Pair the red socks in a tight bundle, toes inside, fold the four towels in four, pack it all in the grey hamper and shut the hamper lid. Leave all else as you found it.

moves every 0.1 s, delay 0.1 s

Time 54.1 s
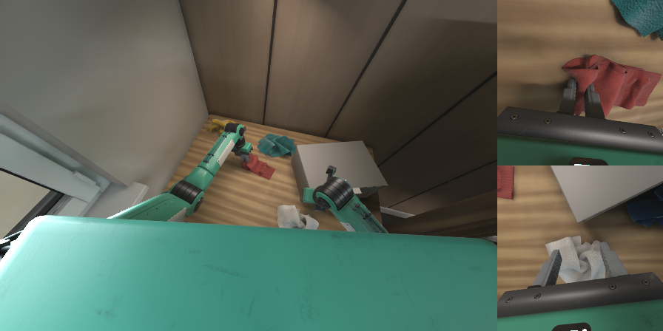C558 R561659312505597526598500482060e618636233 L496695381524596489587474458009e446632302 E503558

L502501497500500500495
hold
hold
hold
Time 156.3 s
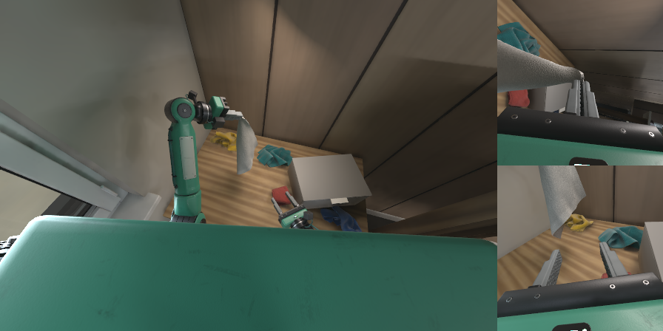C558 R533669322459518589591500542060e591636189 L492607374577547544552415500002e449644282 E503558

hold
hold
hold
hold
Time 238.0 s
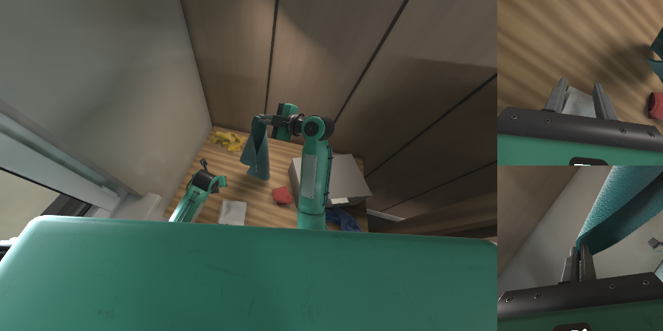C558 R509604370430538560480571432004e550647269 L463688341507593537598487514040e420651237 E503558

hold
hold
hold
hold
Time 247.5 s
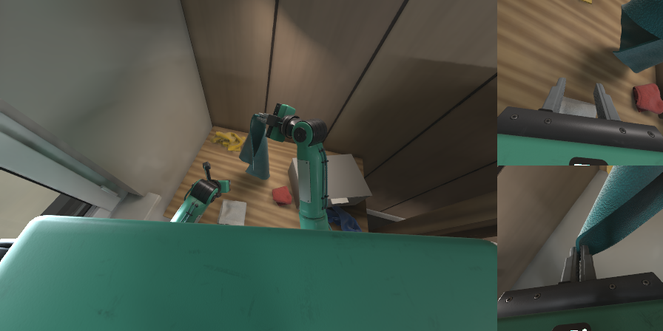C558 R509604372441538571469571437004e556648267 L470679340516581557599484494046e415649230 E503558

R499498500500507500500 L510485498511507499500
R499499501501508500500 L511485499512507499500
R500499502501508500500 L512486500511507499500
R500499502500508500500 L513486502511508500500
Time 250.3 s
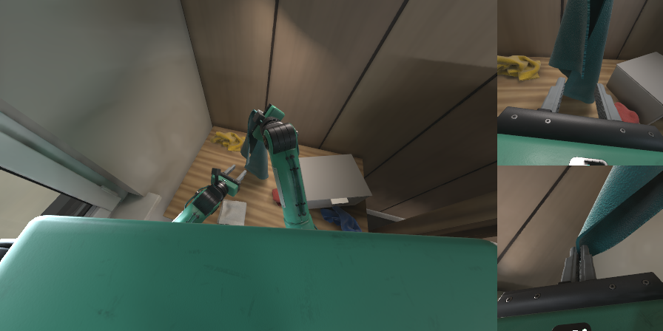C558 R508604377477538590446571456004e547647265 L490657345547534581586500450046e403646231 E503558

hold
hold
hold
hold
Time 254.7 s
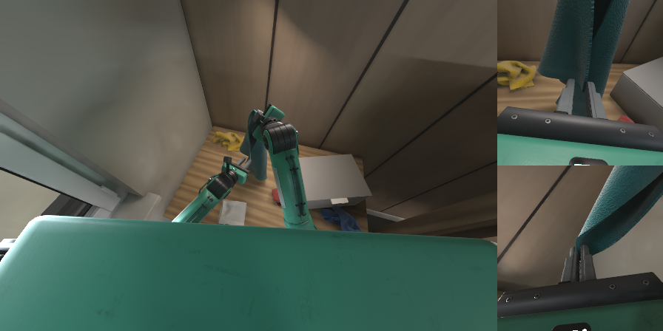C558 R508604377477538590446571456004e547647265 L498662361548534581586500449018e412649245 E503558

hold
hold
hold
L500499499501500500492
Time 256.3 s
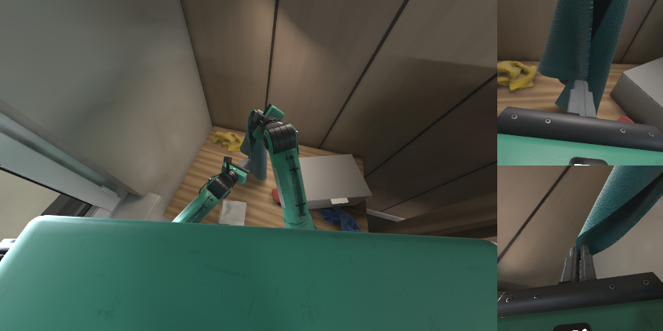C558 R508604377477538590446571456004e547647265 L498662361548534581586500449000e413649245 E503558

hold
hold
hold
hold
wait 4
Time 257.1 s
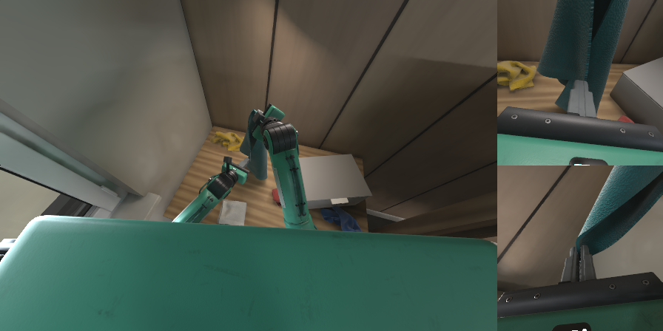C558 R508604377477538590446571456004e547647265 L498662361548534581586500449000e413649245 E503558

hold
hold
L498497494500496500513
L496495489500492500526
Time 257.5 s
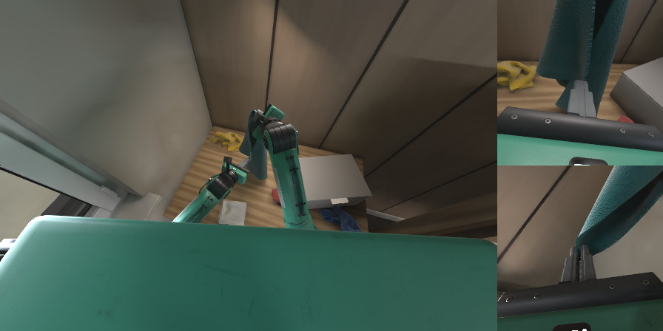C558 R508604377477538590446571456004e547647265 L498662361548534581586500449000e413649245 E503558

L495495486500490500500
L495494487501489500514
L494495488500489501500e531503470
L494495488500489500513
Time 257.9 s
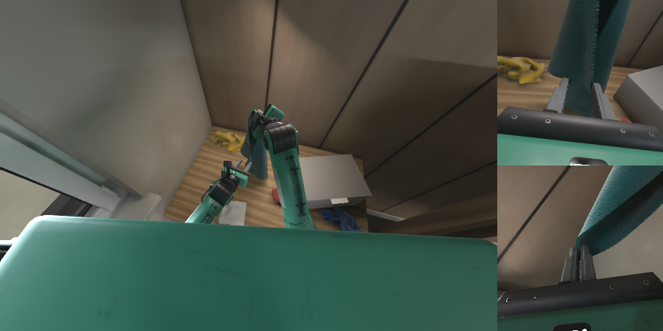C558 R508604377477538590446571456004e547647265 L496660356537534586592499461039e423651233 E503558

L493495488500490500500
L495495488500490500500
L496496492
hold
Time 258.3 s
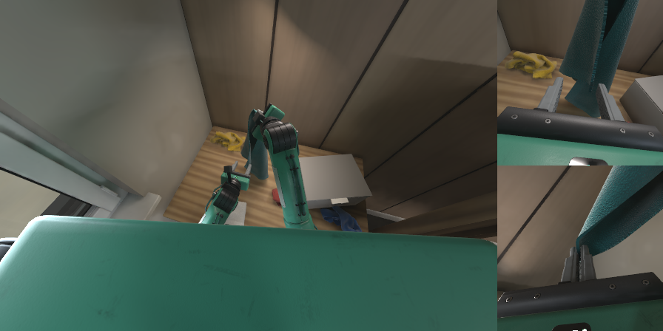C558 R508604377477538590446571456004e547647265 L494658352524534591597500474052e436650221 E503558

hold
hold
hold
hold
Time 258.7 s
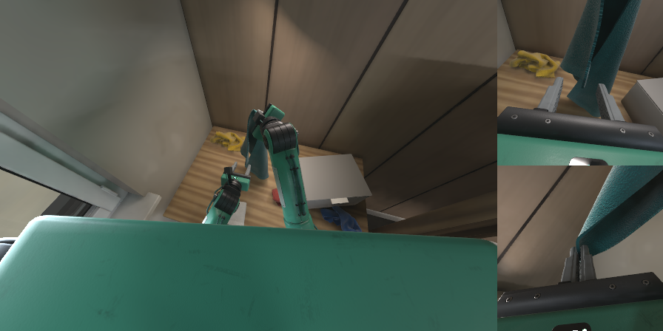C558 R508604377477538590446571456004e547647265 L493657351522535591597500476052e438650220 E503558

L501499498
hold
hold
hold
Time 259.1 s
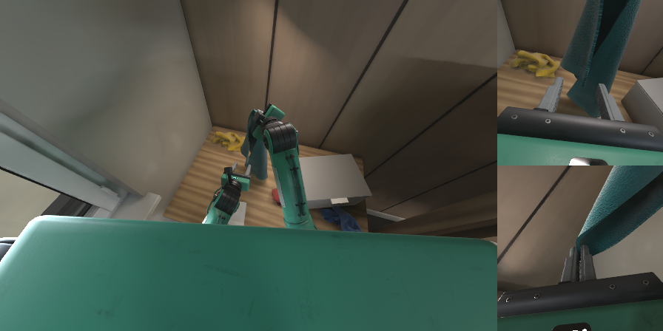C558 R508604377477538590445571456004e546647265 L493657351522534591597500476052e438650220 E503558

hold
hold
hold
hold
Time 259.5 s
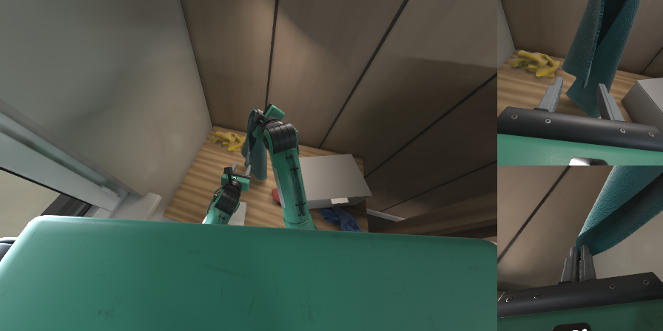C558 R508604377477538590446571456004e547647265 L493657351522535591597500476052e438650220 E503558

hold
hold
hold
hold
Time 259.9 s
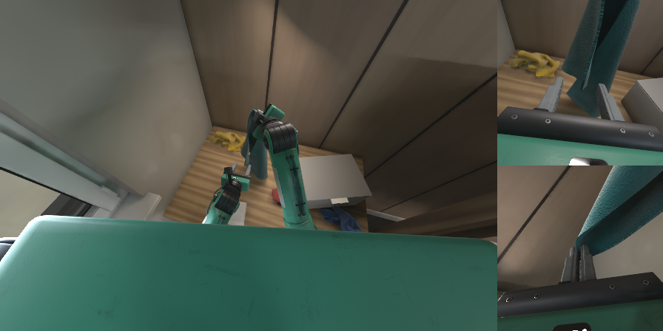C558 R508604377477538590446571456004e547647265 L493657351522534591597500476052e438650220 E503558

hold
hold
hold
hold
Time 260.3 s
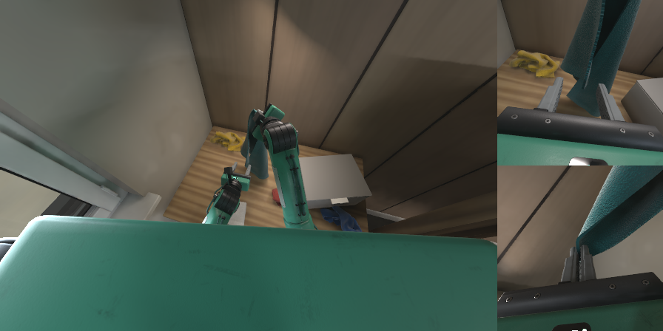C558 R508604377477538590446571456004e547647265 L493657351522534591597500476052e438650220 E503558

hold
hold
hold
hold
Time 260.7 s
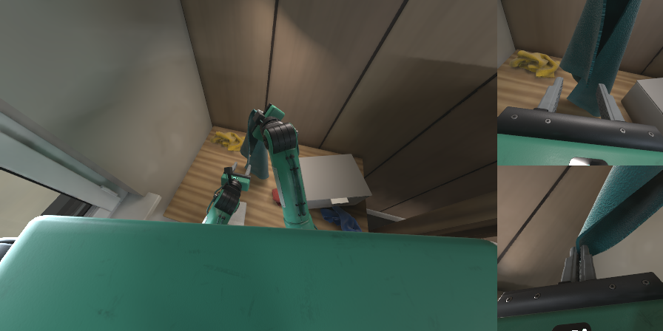C558 R508604377477538590446571456004e547647265 L493657351522534591597500476052e438650220 E503558

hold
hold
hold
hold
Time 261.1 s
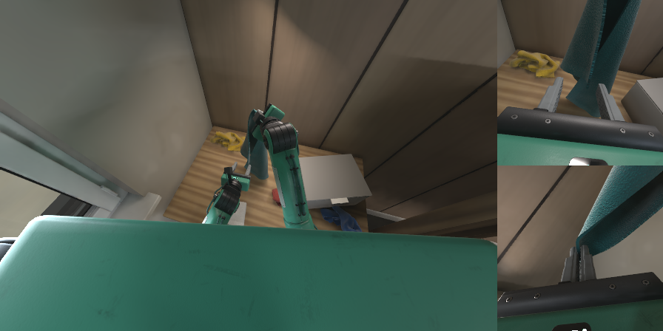C558 R508604377477538590446571456004e547647265 L493657351522534591597500476052e438650220 E503558

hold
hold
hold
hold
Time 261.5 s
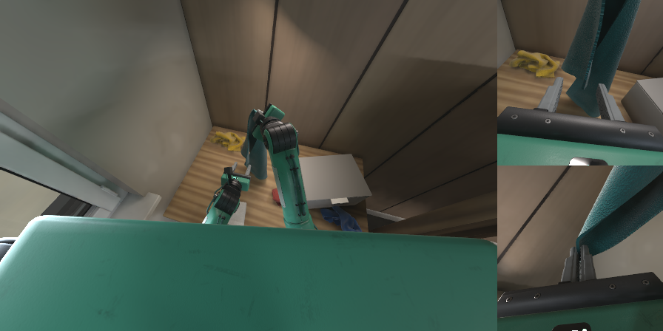C558 R508604377477538590446571456004e547647265 L493657351522534591597500476052e438650220 E503558

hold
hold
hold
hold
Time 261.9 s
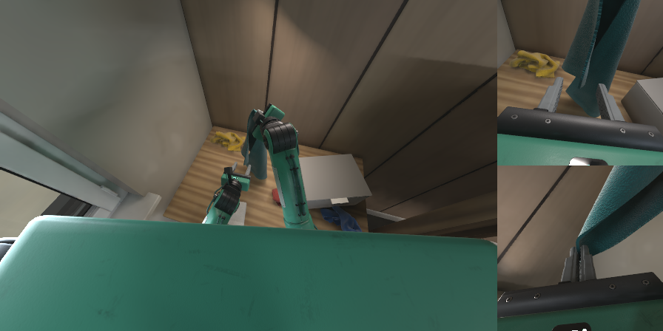C558 R508604377477538590446571456004e547647265 L493657351522534591597500476052e438650220 E503558

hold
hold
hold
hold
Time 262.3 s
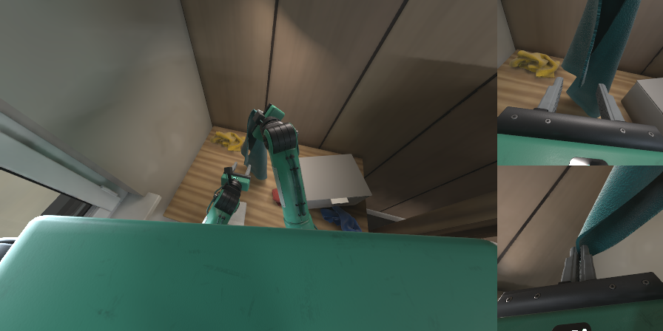C558 R508604377477538590446571456004e547647265 L493657351522534591597500476052e438650220 E503558

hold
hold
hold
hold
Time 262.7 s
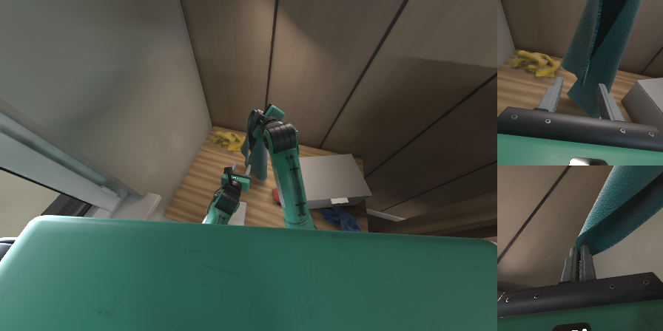C558 R508604377477538590446571456004e547647265 L493657351522534591597500476052e438650220 E503558

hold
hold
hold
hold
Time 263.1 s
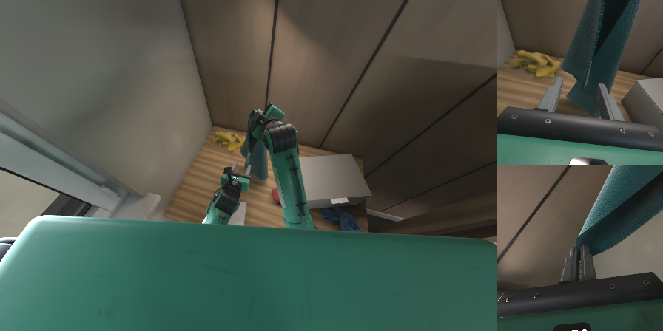C558 R508604377477538590446571456004e547647265 L493657351522534591597500476052e438650220 E503558

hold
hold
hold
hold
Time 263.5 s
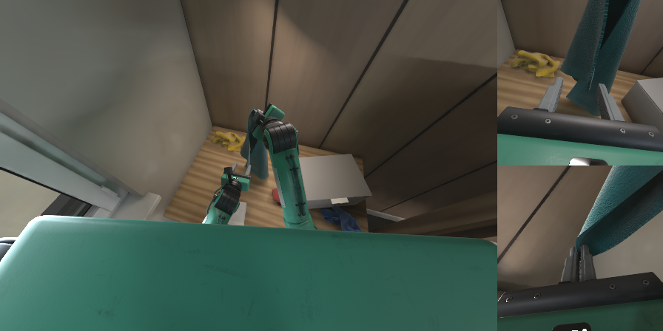C558 R508604377477538590446571456004e547647265 L493657351522534591597500476052e438650220 E503558

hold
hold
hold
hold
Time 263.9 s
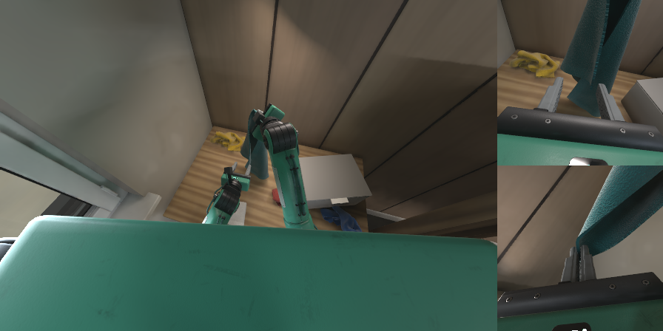C558 R508604377477538590446571456004e547647265 L493657351522534591597500476052e438650220 E503558

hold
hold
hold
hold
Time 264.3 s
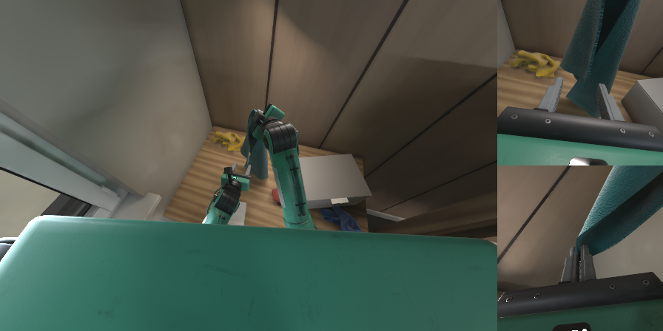C558 R508604377477538590446571456004e547647265 L493657351522534591597500476052e438650220 E503558

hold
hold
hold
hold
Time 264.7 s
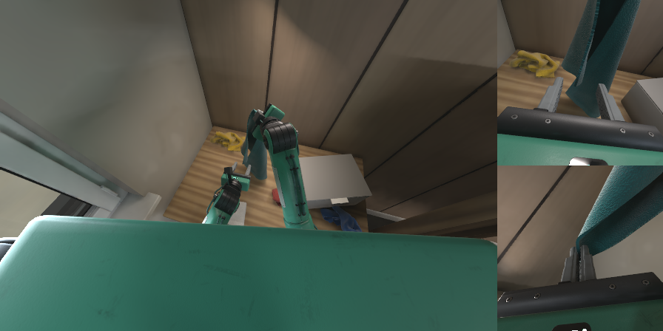C558 R508604377477538590446571456004e547647265 L493657351522534591597500476052e438650220 E503558

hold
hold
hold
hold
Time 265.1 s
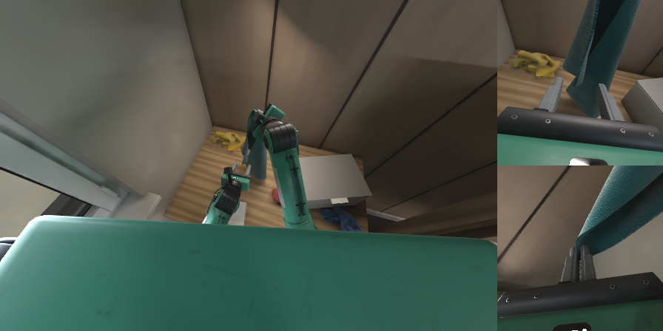C558 R508604377477538590446571456004e547647265 L493657351522534591597500476052e438650220 E503558

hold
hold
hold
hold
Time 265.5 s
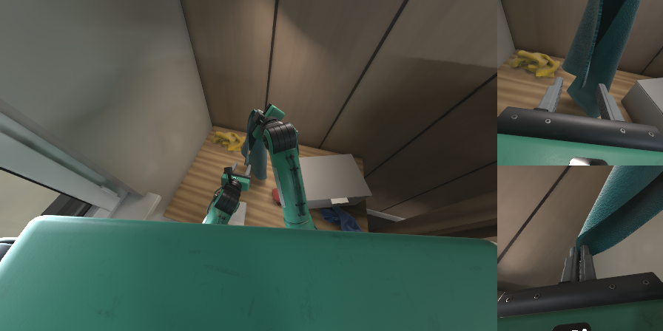C558 R508604377477538590446571456004e547647265 L493657351522534591597500476052e438650220 E503558

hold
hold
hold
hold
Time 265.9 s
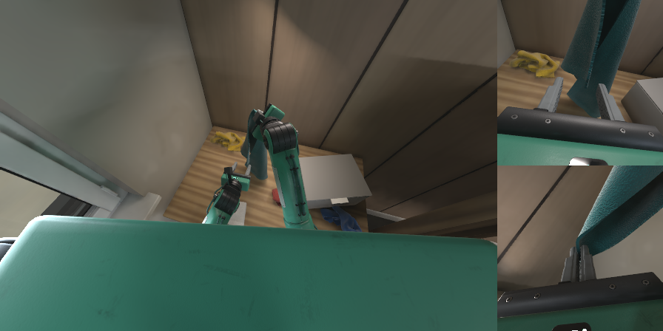C558 R508604377477538590446571456004e547647265 L493657351522534591597500476052e438650220 E503558

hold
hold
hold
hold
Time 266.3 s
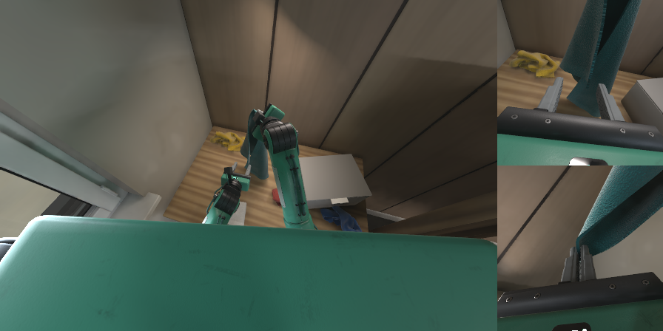C558 R508604377477538590446571456004e547647265 L493657351522534591597500476052e438650220 E503558

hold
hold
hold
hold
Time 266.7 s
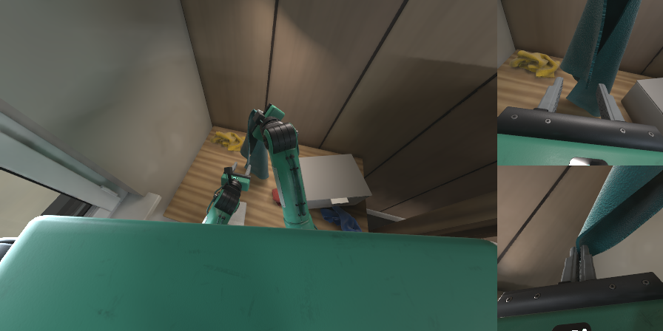C558 R508604377477538590446571456004e547647265 L493657351522534591597500476052e438650220 E503558

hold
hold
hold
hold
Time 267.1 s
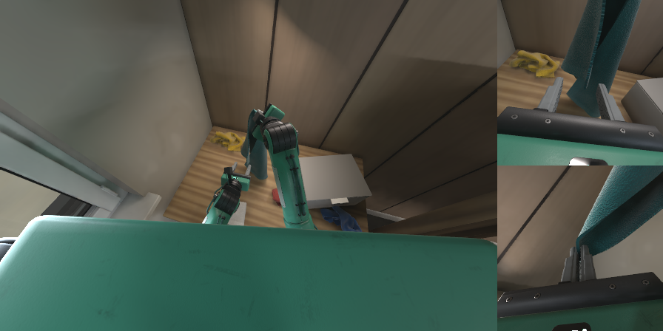C558 R508604377477538590446571456004e547647265 L493657351522534591597500476052e438650220 E503558

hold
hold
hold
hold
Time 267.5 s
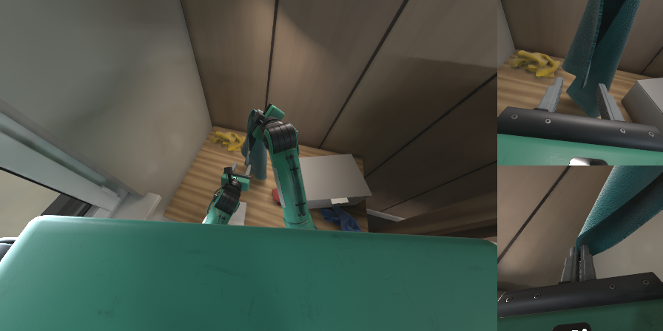C558 R508604377477538590446571456004e547647265 L493657351522534591597500476052e438650220 E503558

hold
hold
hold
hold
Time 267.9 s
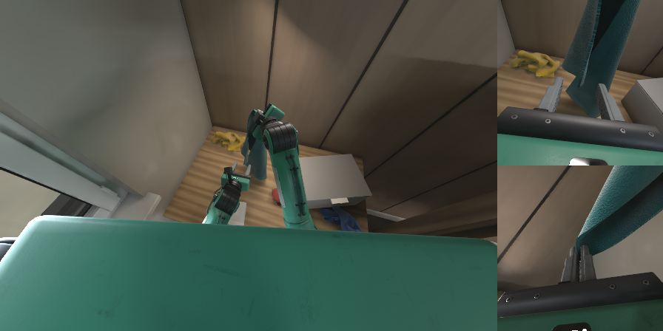C558 R508604377477538590446571456004e547647265 L493657351522534591597500476052e438650220 E503558

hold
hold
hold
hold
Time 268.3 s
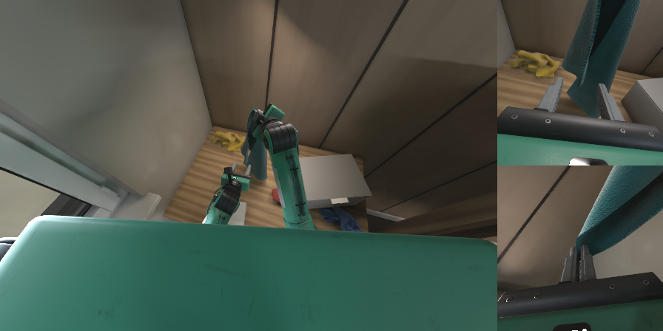C558 R508604377477538590446571456004e547647265 L493657351522534591597500476052e438650220 E503558

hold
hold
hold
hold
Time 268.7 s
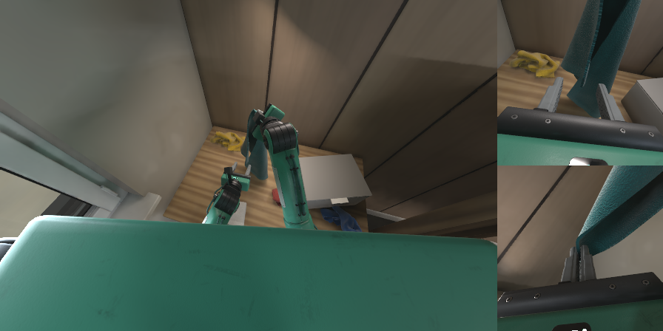C558 R508604377477538590446571456004e547647265 L493657351522534591597500476052e438650220 E503558

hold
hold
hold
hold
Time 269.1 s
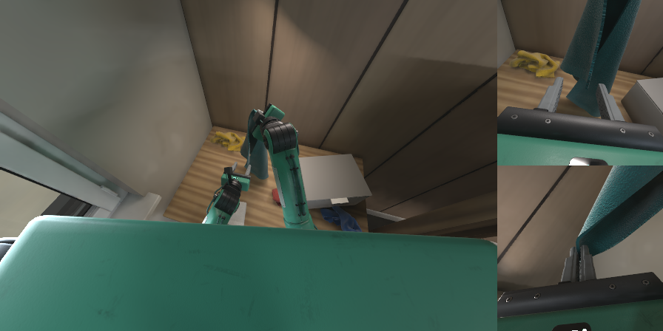C558 R508604377477538590446571456004e547647265 L493657351522534591597500476052e438650220 E503558

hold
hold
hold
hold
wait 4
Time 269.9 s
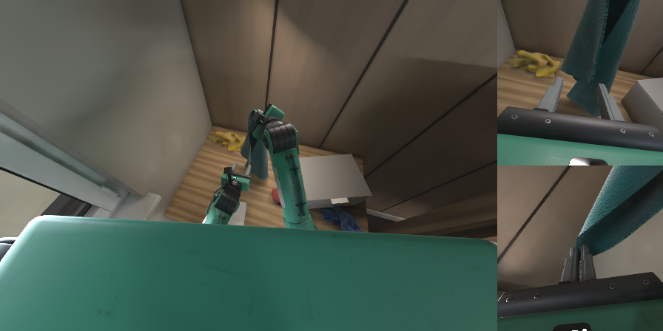C558 R508604377477538590446571456004e547647265 L493657351522534591597500476052e438650220 E503558

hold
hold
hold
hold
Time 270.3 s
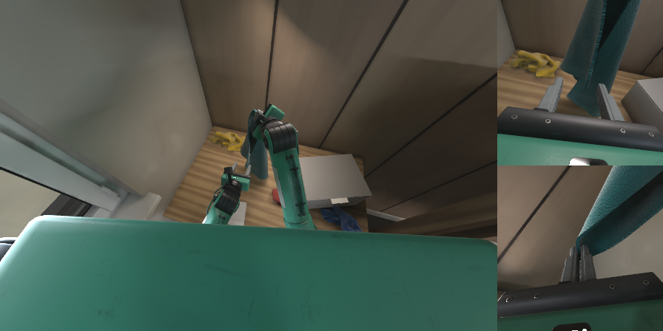C558 R508604377477538590446571456004e547647265 L493657351522534591597500476052e438650220 E503558

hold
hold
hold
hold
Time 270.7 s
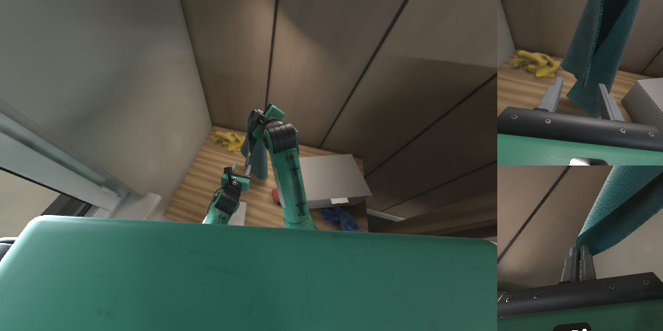C558 R508604377477538590446571456004e547647265 L493657351522534591597500476052e438650220 E503558

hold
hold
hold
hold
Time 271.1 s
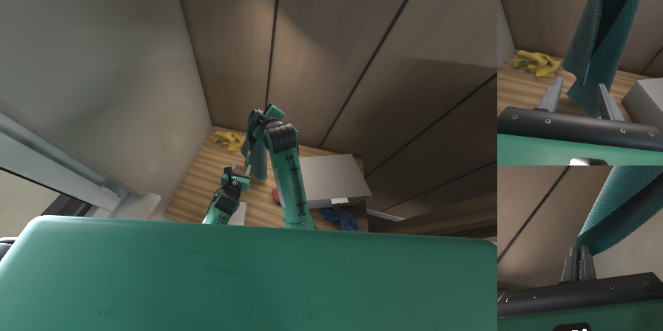C558 R508604377477538590446571456004e547647265 L493657351522534591597500476052e438650220 E503558

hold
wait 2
L501501503
L503502506500502500497
L504503508500503500500
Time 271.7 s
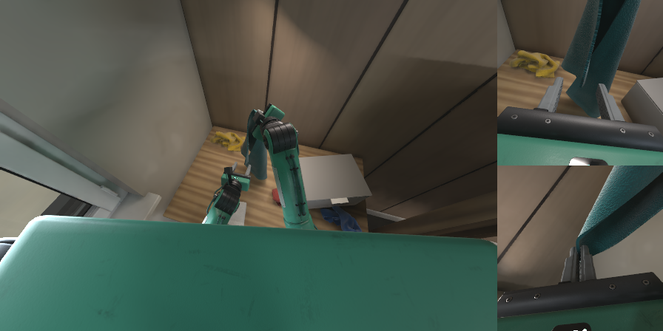C558 R508604377477538590446571456004e547647265 L493658352522534591597500476052e438650220 E503558

L503503508500503500500
L503503508500503500500
L504502508501503500500
L504502508500503500500
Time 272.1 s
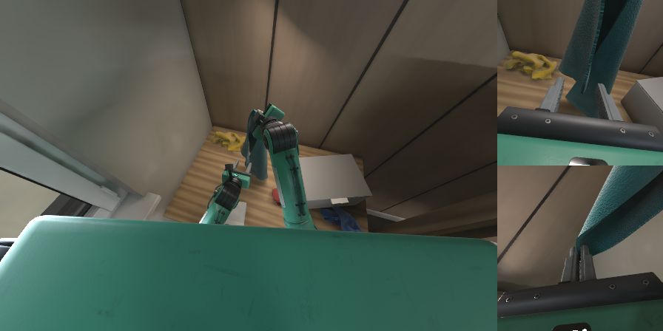C558 R508604377477538590446571456004e547647265 L495659355526535590596500472049e435651226 E503558

L504502508500503500497
L503503508500503500500
L503503508500503500500
L503503508500503500500
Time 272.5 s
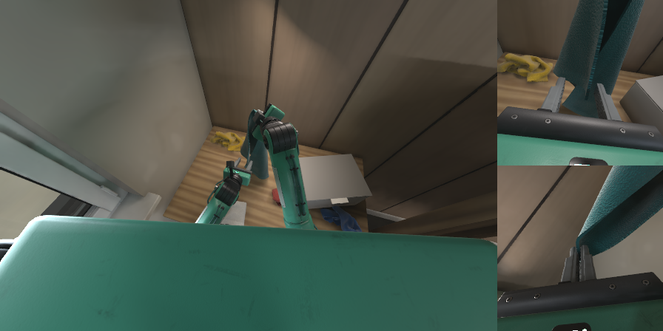C558 R508604377477538590446571456004e547647265 L496661359530534589595500468046e432652231 E503558

L503503507
L503501504500502500500
hold
hold
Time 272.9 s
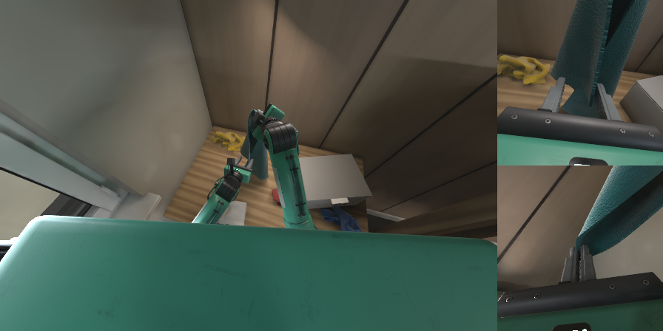C558 R508604377477538590446571456004e547647265 L497662362533534588594499465046e430652236 E503558

hold
hold
hold
hold
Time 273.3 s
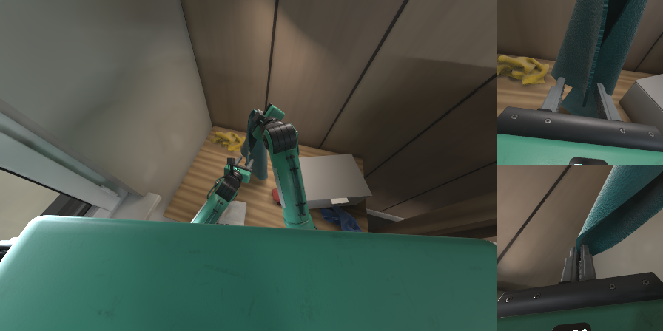C558 R508604377477538590446571456004e547647265 L497662362533534588594499465046e429652236 E503558

hold
L500499499500500500488
L502499499
L504500498501500500478
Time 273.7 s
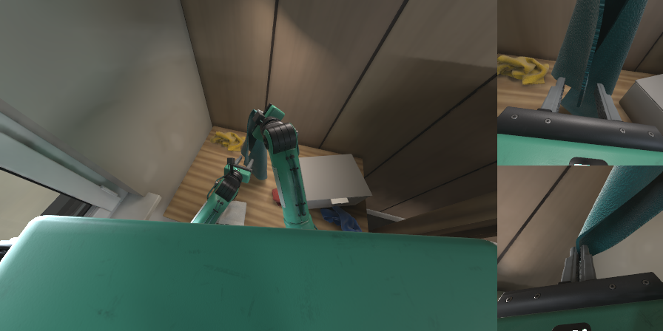C558 R508604377477538590446571456004e547647265 L497662362533535588594499465044e429652236 E503558

L505500498
L504500498
hold
L501499499
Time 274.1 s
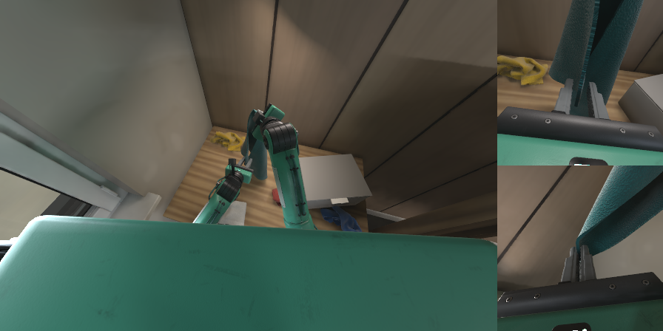C558 R508604377477538590446571456004e546647265 L499662362533534588594500465022e431652236 E503558

L500499499500500500492
hold
L500499499500500500494
hold
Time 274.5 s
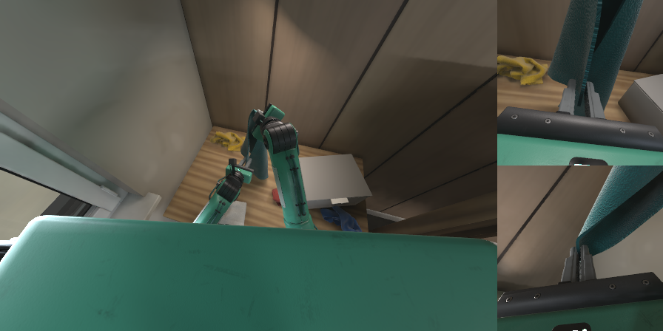C558 R508604377477538590446571456004e547647265 L499662362533534588594500465014e431652236 E503558

L500499499500500500495
hold
hold
hold
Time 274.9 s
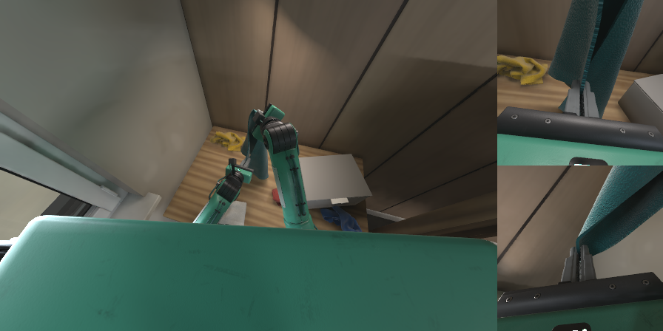C558 R508604377477538590446571456004e547647265 L499662362533534588594499465003e431652236 E503558

hold
hold
hold
hold
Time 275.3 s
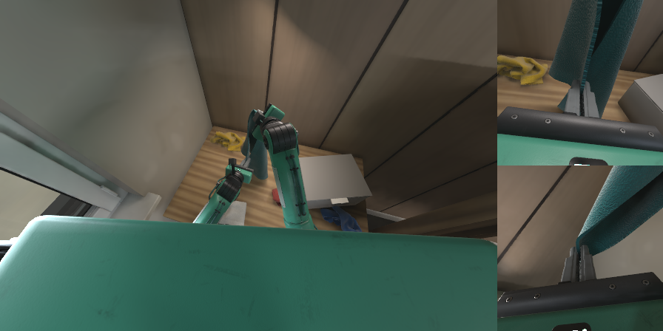C558 R508604377477538590446571456004e547647265 L499662362533534588594500465003e431652236 E503558

hold
hold
hold
hold
